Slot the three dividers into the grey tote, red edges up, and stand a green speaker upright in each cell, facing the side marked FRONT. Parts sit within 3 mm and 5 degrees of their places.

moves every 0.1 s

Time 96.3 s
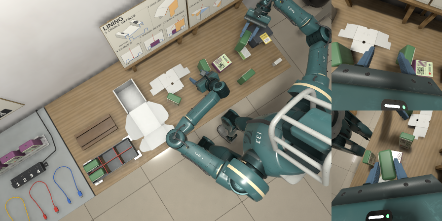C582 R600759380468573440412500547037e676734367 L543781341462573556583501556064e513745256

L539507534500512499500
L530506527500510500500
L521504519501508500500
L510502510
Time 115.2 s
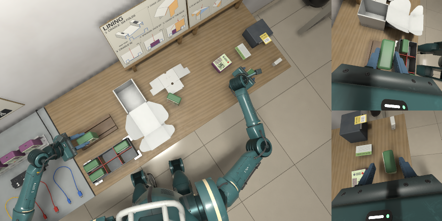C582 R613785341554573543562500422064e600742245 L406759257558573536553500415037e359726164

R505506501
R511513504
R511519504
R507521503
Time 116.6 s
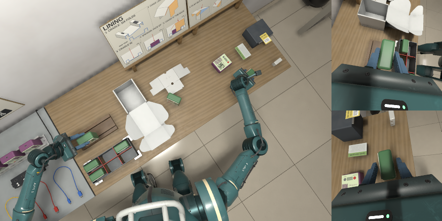C582 R618796343554573543563500422046e598745246 L406759257558573536553500415037e359726164

R500500500500500500460
R500500500500500500462
hold
hold
R500492500
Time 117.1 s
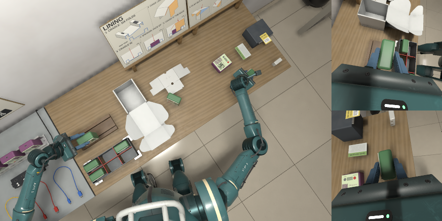C582 R618796343554573543563500422037e598745246 L406759257558573536553500415037e359726164

R500484500
R501472500
R498466498500499500500
R487470493500493500500
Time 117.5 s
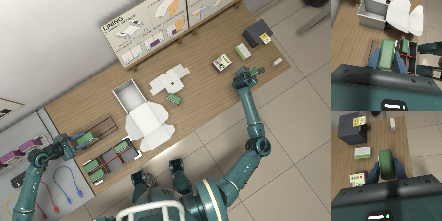C582 R617784343553573544564500423037e600742245 L406759258558573536553500415037e359726164

R475476487501487500500
R466482481500484500500
R463485480500482500500
R462488479500481500500
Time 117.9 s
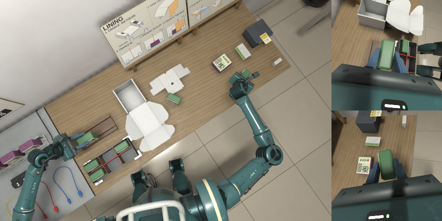C582 R602777335541572556581500441037e608736237 L406759258558573536553500415037e359726164

R461488478500481500500
R461487479500481500500
R461487479500481500500
R462488479500481500500
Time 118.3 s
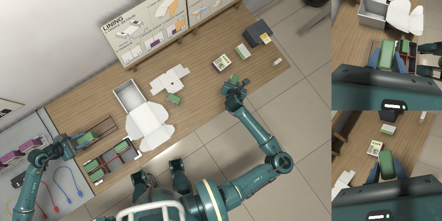C582 R586772326524573565594500466037e614729229 L406759258558573536553500415037e359726164

R462487478500480500500
R462487478500481501500
R461487479500481501500
R461487479500481500500
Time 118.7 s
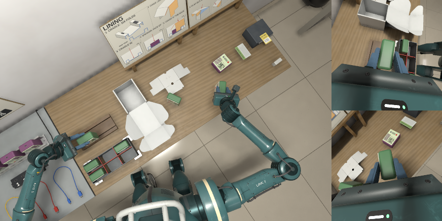C582 R571767318507573568599500490037e617722224 L406759257558573536553500415037e359726164

R461488478500481500500
R461490477500481500500
R461492477500481500500
R461494477500481500500
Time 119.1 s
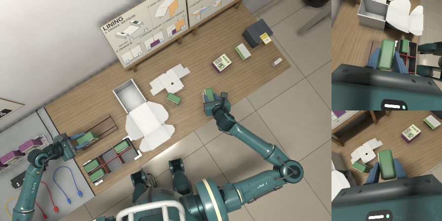C582 R552762307486573567598499521037e618720222 L406759257558573536553500415037e359726164

R461496476500481501500
R460498475500481501500
R460499475500481500500
R461499476500481500500
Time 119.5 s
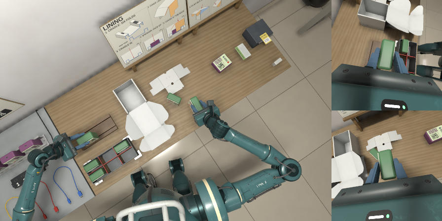C582 R537762298469573561589500545037e617721224 L406759257558573536553500415037e359726164

R461499476501481500500
R461499475501481500500
R460499474500481500500
R462499475500482501500e489515517
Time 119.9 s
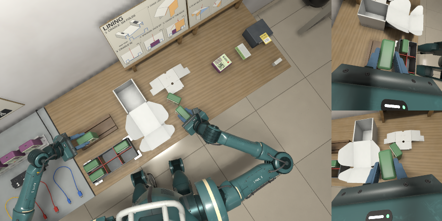C582 R518762286452573549571500570037e614729230 L406759257558573536553500415037e359726164

R462499474500481501500
R461499474500481500500
R461499473500481500500
R462499474500481500500
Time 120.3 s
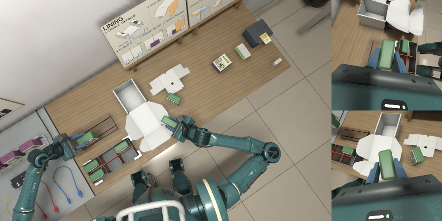C582 R501762275440573533548500587037e607737239 L406759258558573536553500415037e359726164

R463499474500481500500
R463499474500481501500
R463499474500481501500
R463499474500482500500
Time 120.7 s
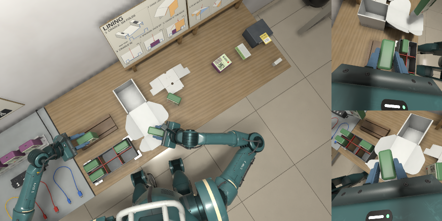C582 R485762264433573515522500598037e594745249 L406759257558573536553500415037e359726165

R464499474500482500500
R464499473500481500500
R464499474500481500500e462505520
R464499474500482500500
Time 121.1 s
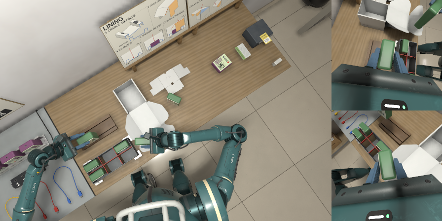C582 R469762253432574496494500600037e578750259 L406759257558573536553500415037e359726165

R464499474500482501500
R465499473500481501500
R466499474500481500500
R468502475500481500500
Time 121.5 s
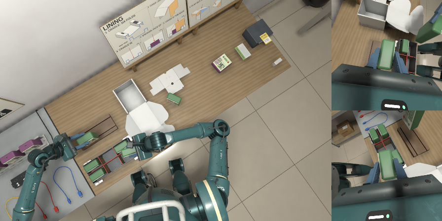C582 R454762241436573477467500594037e559751264 L406759257558573536553500415037e359726165

R472505478500482501500
R480510484500485501500
R489512491500488500500
R496508496500493500500
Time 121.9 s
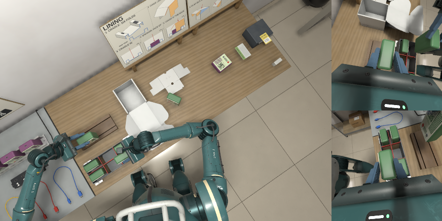C582 R446766235442573464448500585037e547753265 L406759257558573536553500415037e359726165

hold
hold
hold
R501511500
R501523500499501501500
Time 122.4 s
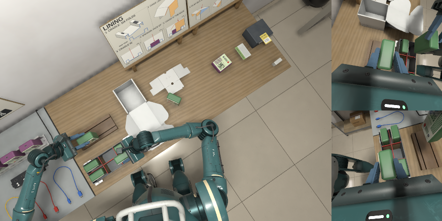C582 R446768235442573464447500585037e547754264 L406759257558573536553500415037e359726164

R501532500
R501535500
R500537500
R500537500
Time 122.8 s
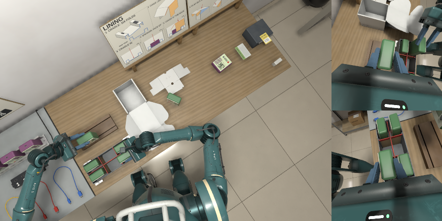C582 R446783235442573464448500585037e551761260 L406759257558573536553500415037e359726164

R500532500
R500524500
R500513501
hold
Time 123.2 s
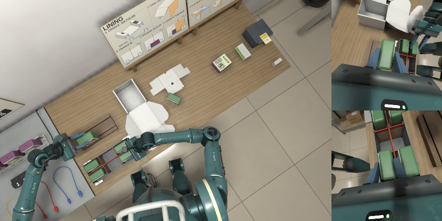C582 R446794235442573464448500585037e552766257 L406759257558573536553500415037e359726164

hold
R501499500
hold
R501501499
R501504499
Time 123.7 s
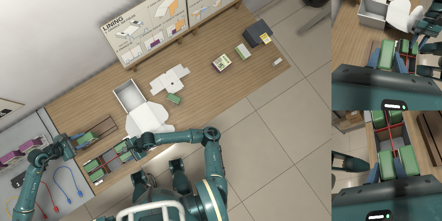C582 R447795235442573464448500585037e553766257 L406759257558573536553500415037e359726164

hold
R501502500500499500510
R501502500500499500506
R500502500500500500500
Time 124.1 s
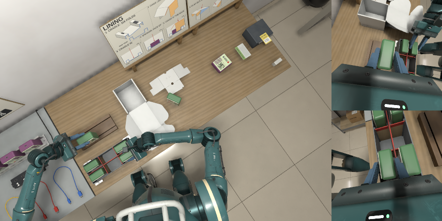C582 R447796235442573464447500585043e553766256 L406759257558573536553500415037e359726164

hold
hold
hold
R501492500
R501484500
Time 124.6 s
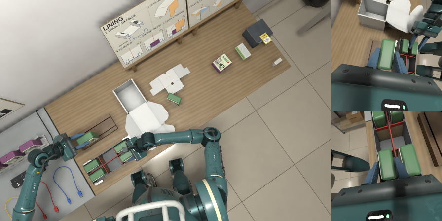C582 R447795235442573464447500585043e553766257 L406759257558573536553500415037e359726164

R500477500
R502473502500501500521
R513475514500506500500
R525481528500511501500
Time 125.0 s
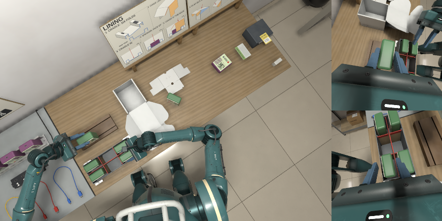C582 R448785236441573465449500586048e555761259 L406759257558573536553500415037e359726164

R533486537499514501500
R536490541499516501500
R536493541500516501500
R537495542500517501500
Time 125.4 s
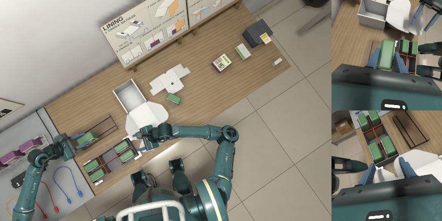C582 R462780252434572478468500595064e573757257 L406759257558573536553500415037e359726164

R537496542499516501500
R537497543499516501500
R538498544500517501500
R538499542500517502500
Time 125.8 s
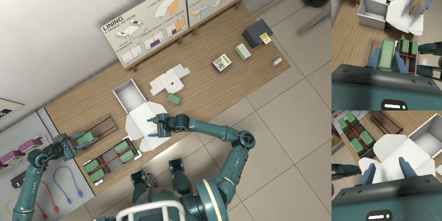C582 R480778273429570497496500600064e589752250 L406759257558573536553500415037e359726164

R538501542500516502500
R538503543500516501500
R538505543501517501500
R538507542501517501500
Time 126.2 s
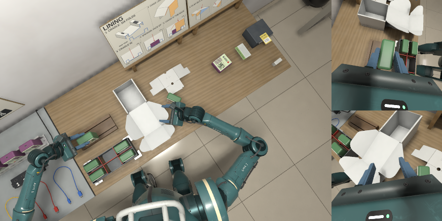C582 R497779291429569514520500598064e599747243 L406759257558573536553500415037e359726164

R538509542500517501500
R537510540500516501500
R529510532500512501500
R520507522501509500500
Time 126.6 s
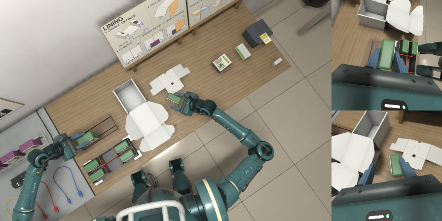C582 R512783307432567530541501591064e604745239 L406759257558573536553500415037e359726164

R511504511
R504501504
hold
hold
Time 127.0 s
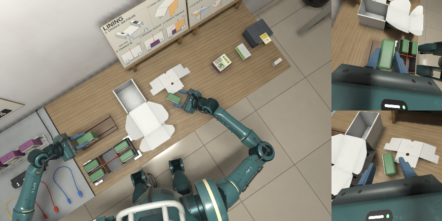C582 R515784310434568533545500589064e604744239 L406759257558573536553500415037e359726164

R496507502
R492515504
R491521504
R494522504
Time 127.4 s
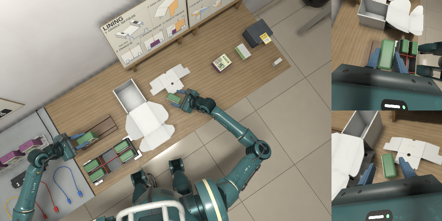C582 R512789312434568533545500590064e601748240 L406759257558573536553500415037e359726164

R496519502
R497514501
R499508501
hold
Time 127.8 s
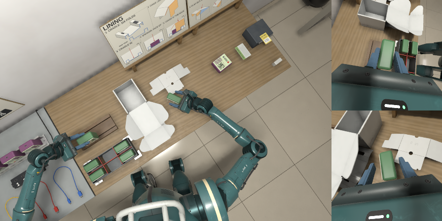C582 R511796312434568533545500590064e599751241 L406759257558573536553500415037e359726164

hold
hold
R500500500500500501460
R500500500500500501460
R500500500500500500460
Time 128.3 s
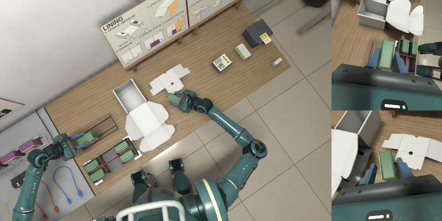C582 R511796312434567533545500590051e599751241 L406759257558573536553500415037e359726164

R500499500500500500460
R500499499500500500460
R500499500500500500490
R500499500501500500490
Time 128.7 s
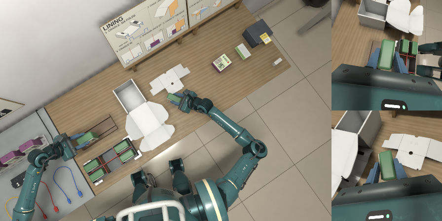C582 R511796312434567533545500590037e599751241 L406759257558573536553500415037e359726164

R500499500501500500490
R500500500500500500500
hold
hold
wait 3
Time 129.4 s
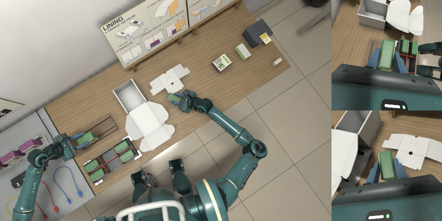C582 R511796312434567533545500590037e599751241 L406759257558573536553500415037e359726164

Le501509501
Le502516502
Le503519502
Le503517502
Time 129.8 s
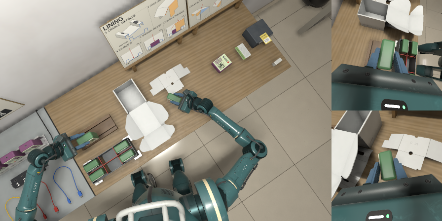C582 R511796312434567533545500590037e599751241 L406759257558573536553500415037e359731165

Le503517502
Le504519504
Le506522506
L501500500e507523506
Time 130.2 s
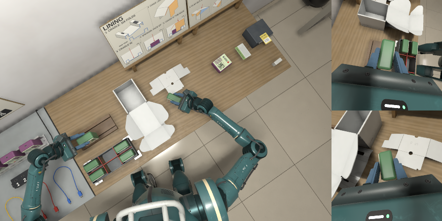C582 R511796312434567533545500590037e599751241 L405759257558573536553500415037e361740167

Le509525507
Le510526508
Le512527510
Le515529512
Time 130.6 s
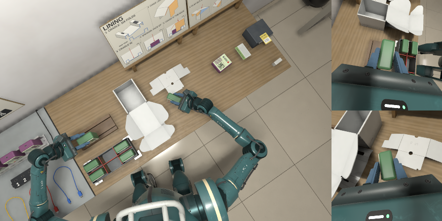C582 R511796312434567533545500590037e599751241 L406759257558573536553500415037e365751170

Le515526513
hold
hold
hold
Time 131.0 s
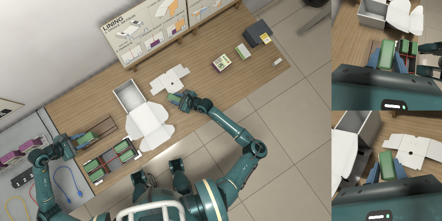C582 R511796312434567533545500590037e599751241 L406759257558573536553500415037e369757173

R500492500 L504502490500500499500
R500484500 L508505480e500504480
R500472500 L511507469
R501465499500499500500 L513509462
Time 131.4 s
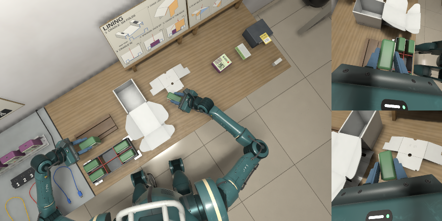C582 R511790312434567533545500589037e600749241 L409761250558573537553500415037e369759165

R500458498500495500500 L514511460
R499455498500492500500 L514510462e504501461
R497461496501491500500 L511508470
R496472494501491500500 L507506480
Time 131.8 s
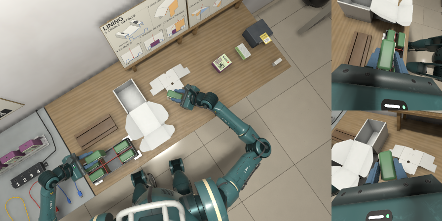C582 R510772311431568527536500593037e601744244 L414766234558573536553500415037e370759148

R497486496 L504503490
R499495499500498501500
L500499500
R500499500
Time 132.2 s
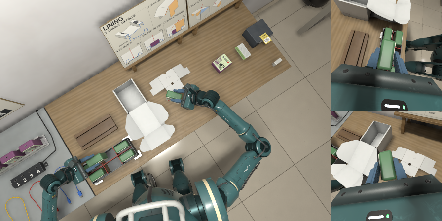C582 R510769310430567523531500595037e600743244 L415767232558573536553500415037e371759145

L501499501
L510501504
L518504507
L516513507501500501500
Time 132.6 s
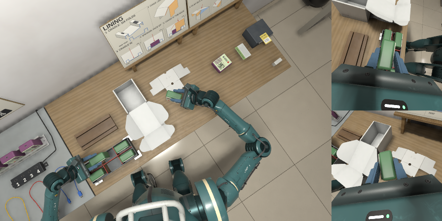C582 R510769310430567523531500595037e600743244 L419767234558573536553500415037e371760148

L509524504
L503531501
L500534499
L500534499
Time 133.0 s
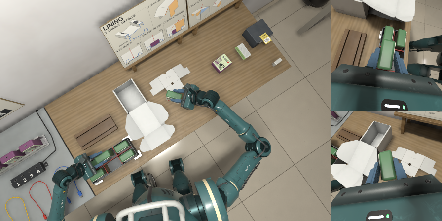C582 R510769310430567523531500595037e600743244 L421780235558573537553501415037e374764145

L500533499
L500528500
L500521499
L500511499
